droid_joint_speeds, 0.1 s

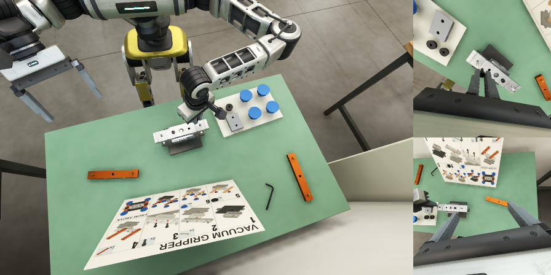R joints 88 48 -48 121 -97 101 44, 429 -155 348, 52 24 -82, 42 -91 0, 110. L joints 92 41 -87 108 -87 93 103, 417 143 165, 0 -1 -100, 58 -82 1, 12. Torso joints 411. Base. Camera 690 119 762, -32 8 -94, 13 99 4

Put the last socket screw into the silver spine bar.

[0.08, -0.04, 0.02, -0.08, 0.06, 0.06, -0.02, 0.00, 0.01, -0.36, -0.15, -0.18, -0.04, -0.09, 0.90, 1.00, -0.035, 0.000, 0.000, 0.00]
